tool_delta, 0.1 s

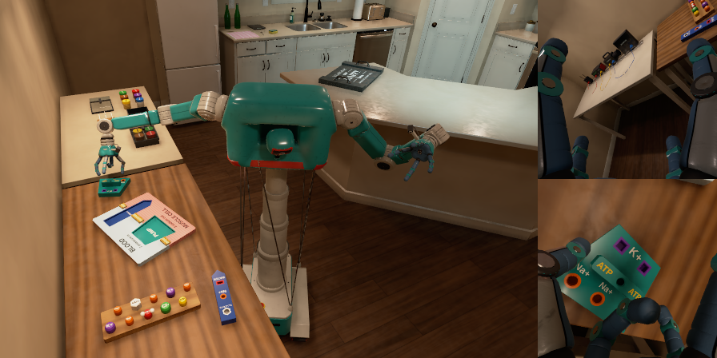R -710 947 1388, 8 88 -47, -99 1 -14, 90, tips 0 -51 123, 94 0 110, 0 52 123, 17 0 79. L 509 651 1060, -68 14 -72, -72 3 69, 126, tips 0 73 123, 73 0 123, 0 -73 123, -73 0 123. Base. Camera 1904, 2 57 82, 100 -3 0

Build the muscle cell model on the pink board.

R490509499497498502499t500501500i500500500m500500500r500500501 L500500500500500500500 B500500500
